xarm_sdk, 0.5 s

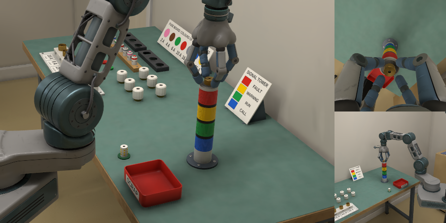R 561 -283 261, 0 0 -100, -69 -73 0, 41, tips 0 -30 157, 30 0 158, 0 30 158, -30 0 158. Base. Camera -675 -787 852, 79 40 -47, 47 -88 5
arm.set_servo_cartesian([560.7, -282.8, 260.6, 179.9, 0.1, -43.5])
arm.set_gripper_position(215)
arm.move_thumb(0.0, -29.7, 157.4)
arm.move_index(29.9, 0.0, 157.6)
arm.move_middle(0.0, 29.8, 157.6)
arm.move_ring(-29.8, 0.0, 157.6)
base.move(0.0, 0.0, 0.0)

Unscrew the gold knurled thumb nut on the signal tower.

arm.set_servo_cartesian([561.0, -281.6, 259.2, 179.9, 0.1, -43.3])
arm.set_gripper_position(121)
arm.move_thumb(0.0, -20.1, 157.5)
arm.move_index(20.7, 0.0, 157.6)
arm.move_middle(0.0, 20.6, 157.6)
arm.move_ring(-20.6, 0.0, 157.6)
